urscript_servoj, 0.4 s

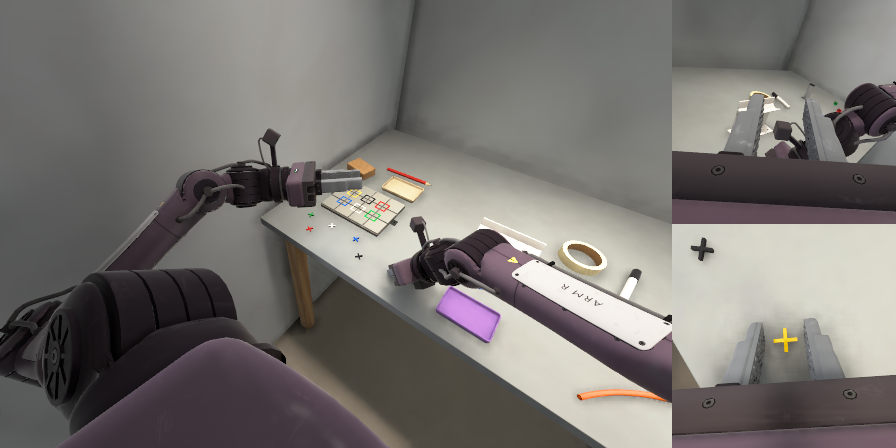R joints 87 -12 -113 64 -35 1 101, 510 256 16, 20 52 -83, 93 -36 0, 32. L joints -41 42 54 122 -40 37 71, 437 354 274, 75 -66 5, -64 -72 26, 32. Torso joints 656. Camera 111 63 590, 49 51 -71, 72 -69 0
servoj([1.5180, -0.2017, -1.9719, 1.1165, -0.6032, 0.0151, 1.7647]) # right
rq_move(181) # right
servoj([-0.7112, 0.7281, 0.9414, 2.1290, -0.7011, 0.6372, 1.2478]) # left
rq_move(181) # left
set_torso([0.656])

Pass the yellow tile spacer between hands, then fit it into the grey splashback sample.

servoj([1.5178, -0.2026, -1.9720, 1.1117, -0.6045, 0.0190, 1.7629]) # right
rq_move(190) # right
